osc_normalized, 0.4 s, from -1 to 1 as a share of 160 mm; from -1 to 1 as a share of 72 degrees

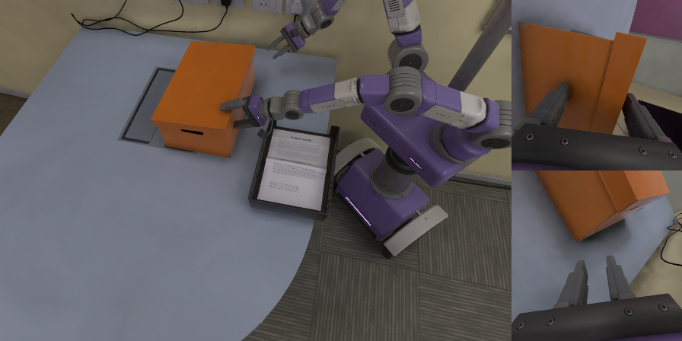R 304 -556 863, 69 -35 -63, 24 -71 66, 30. L 616 -345 893, 65 -63 -42, 31 -29 91, 80. Camera 926 324 1769, -26 -44 -86, -84 54 -2

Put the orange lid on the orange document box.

[0.000, 0.000, 0.000, 0.000, 0.000, 0.000, 0.36, -0.013, 0.015, -0.015, -0.048, -0.053, -0.001, -0.70]
